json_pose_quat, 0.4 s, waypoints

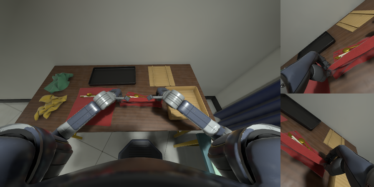R 422 -123 107, 2 5 -100, 100 0 2, 0, tips 15 43 122, 21 56 124, 4 56 124, -12 53 122, -27 55 109. L 427 144 87, 2 -6 -100, -100 0 -2, 0, tips 15 -41 123, 21 -56 125, 4 -56 125, -13 -52 121, -28 -54 109. Base. Head 0 57. Camera 103 0 673, 54 0 -84, 0 -100 0
{"right": {"position": [0.422, -0.123, 0.107], "rotation": [0.013, -0.707, -0.707, -0.026], "gripper": 0.000, "thumb": [0.015, 0.043, 0.122], "index": [0.021, 0.056, 0.124], "middle": [0.004, 0.056, 0.124], "ring": [-0.012, 0.053, 0.122], "little": [-0.027, 0.055, 0.109]}, "left": {"position": [0.427, 0.144, 0.087], "rotation": [0.015, 0.706, -0.708, 0.025], "gripper": 0.000, "thumb": [0.015, -0.041, 0.123], "index": [0.021, -0.056, 0.125], "middle": [0.004, -0.056, 0.125], "ring": [-0.013, -0.052, 0.121], "little": [-0.028, -0.054, 0.109]}, "base": [0.000, 0.000, 0.000], "head": [0.002, 0.999]}

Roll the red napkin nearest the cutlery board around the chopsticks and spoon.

{"right": {"position": [0.363, -0.122, 0.098], "rotation": [0.006, -0.707, -0.707, -0.032], "thumb": [0.016, 0.045, 0.121], "index": [0.021, 0.054, 0.124]}, "left": {"position": [0.379, 0.144, 0.081], "rotation": [0.005, 0.706, -0.708, 0.030], "thumb": [0.016, -0.048, 0.121], "index": [0.021, -0.049, 0.123], "middle": [0.004, -0.054, 0.124], "ring": [-0.013, -0.050, 0.121], "little": [-0.028, -0.053, 0.109]}}
